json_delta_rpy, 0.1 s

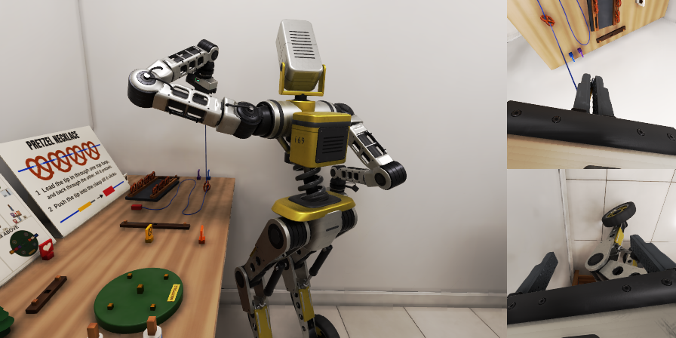R 80 -302 661, 0 -2 -100, -96 30 0, 110. L 337 261 1146, 47 1 -88, 79 44 42, 6. Base. Camera -709 678 1208, 80 -53 -27, -54 -84 4

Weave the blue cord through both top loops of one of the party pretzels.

{"left": {"position": {"x": 2.0, "y": 1.0, "z": 14.0}, "rotation": {"roll": 1.5, "pitch": -2.5, "yaw": -2.4}, "grip": 0.00}}
